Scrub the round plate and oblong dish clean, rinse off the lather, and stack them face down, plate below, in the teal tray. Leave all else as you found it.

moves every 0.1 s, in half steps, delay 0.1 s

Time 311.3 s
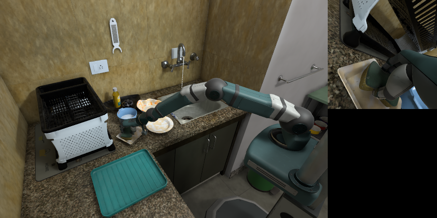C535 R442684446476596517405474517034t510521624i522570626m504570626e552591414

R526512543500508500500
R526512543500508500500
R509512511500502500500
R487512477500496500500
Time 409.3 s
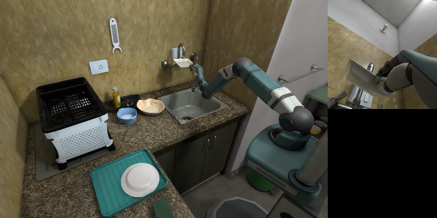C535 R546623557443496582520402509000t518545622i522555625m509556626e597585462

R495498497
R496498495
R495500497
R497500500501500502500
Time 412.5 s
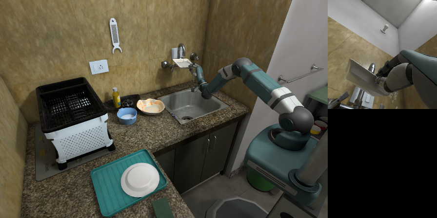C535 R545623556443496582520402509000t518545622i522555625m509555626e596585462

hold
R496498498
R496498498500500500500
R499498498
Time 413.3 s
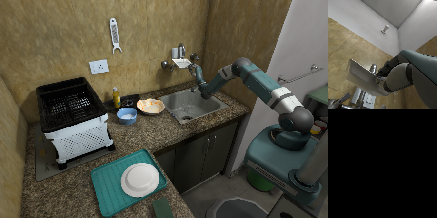C535 R544623555442496582520402509000t518545622i522555625m509555626e596585462

R503498500
R503498500
R504498502
hold
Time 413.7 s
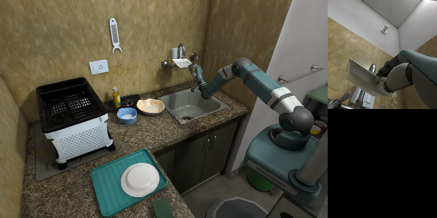C535 R544623556443496582520402509000t518545622i522555625m509555626e596585462

hold
hold
hold
hold
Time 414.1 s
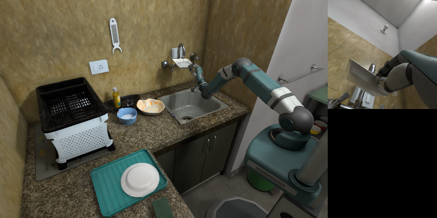C535 R545623556443496582520402509000t518545622i522555625m509555626e596585462

R503500500
hold
R504500502
hold
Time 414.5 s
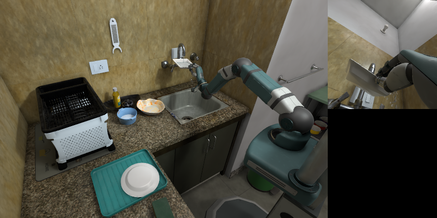C535 R545623556443496582520402509000t518545622i522555625m509555626e596585462

hold
R503498500
R504498502500500500500
hold
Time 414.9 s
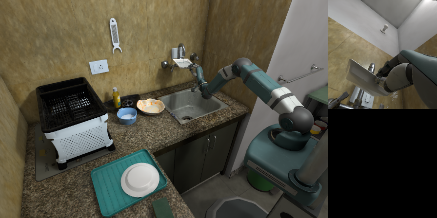C535 R545623556443496582520402509000t518545622i522555625m509555626e597585462

hold
R503498500
hold
R504500502503502500500
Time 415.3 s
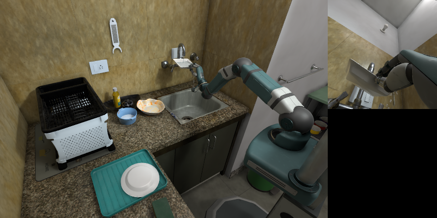C535 R546623557443496582520402509000t518545622i522555625m509555626e597585462

hold
R503500500500500500500
R500498500
R499498498
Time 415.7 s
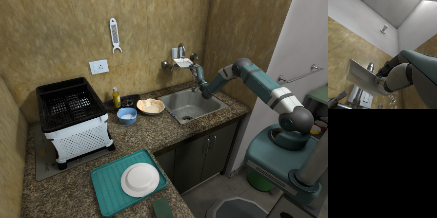C535 R546623557444495582520402508000t518545622i522555625m509555626e597585462

R496500498
R496498498
R498498497
R498498497
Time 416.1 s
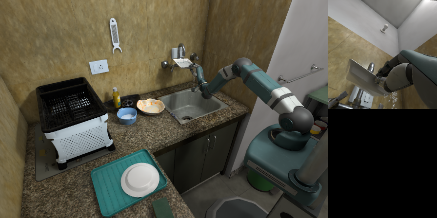C535 R546623557443496582520402508000t518545622i522555625m509555626e597585462

R496500498
R496500498501498502500
R496500498
R498498497
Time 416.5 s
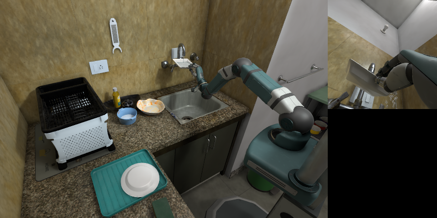C535 R545623556443495582520402508000t518545622i522555625m509555626e596585462

R498498497
R496498498
R496500498
R496500498
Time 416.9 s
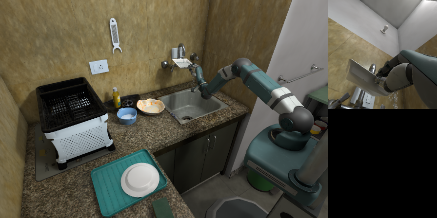C535 R544623556442495582520402508000t518545622i522555625m509555626e596585462

hold
R502498499
R503498500
hold
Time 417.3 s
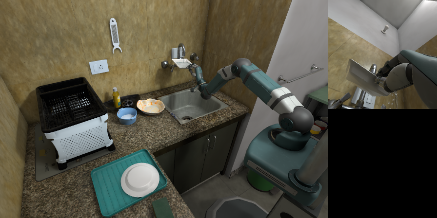C535 R544623555442495582520402508000t518545622i522555625m509555626e596585462

R503500500
R504500502
hold
hold
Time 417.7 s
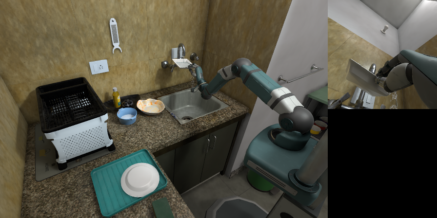C535 R544623556442495582520402508000t518545622i522555625m509555626e596585462

R503498500
hold
R503500500
hold
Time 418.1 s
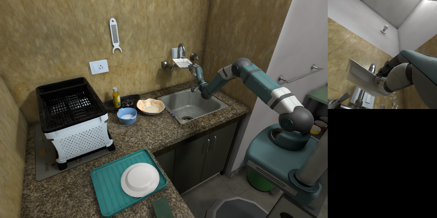C535 R545623556443495582520402508000t518545622i522555625m509555626e596585462

hold
hold
hold
hold
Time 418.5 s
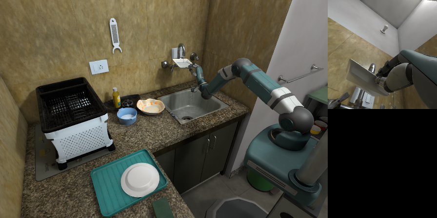C535 R545623556443495582520402508000t518545622i522555625m509555626e596585462

R518500478500504497500
R537500456502506496500
R545500444503506495500
R540500448503508495500
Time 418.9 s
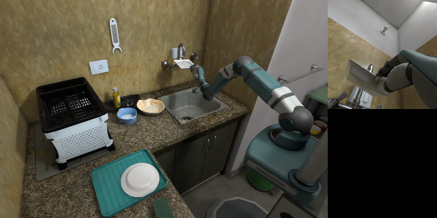C535 R548623552444496583519402508000t518545622i522555625m509555626e597582461

R531504458504512486500
R521504468508518478500
R511506479510520474500
R506506485509522473500
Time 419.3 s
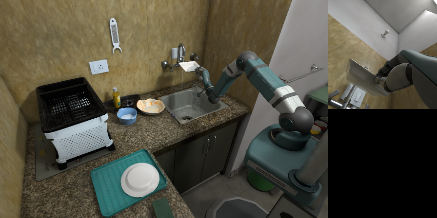C535 R556624543452498588509400503000t518545622i522555626m509555626e599575459

R504508489508522471500
R504506489509522470500
R503506490509520470500
R504508492509520470500
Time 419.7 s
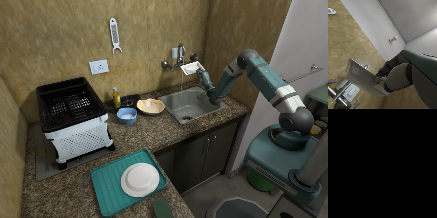C535 R557626540466501594488401497000t518545622i522555625m509556626e599573458

R505512491509520470500
R504514489506518469500
R504520489504518469500
R503524490502516468500
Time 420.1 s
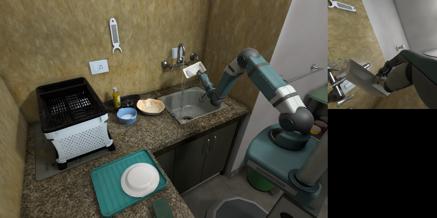C535 R559628538480502598465406495000t518545622i522555625m509556626e598571456

R503528490501516466500
R503528490501516466500
R504528489501514466500
R503528490503514465500
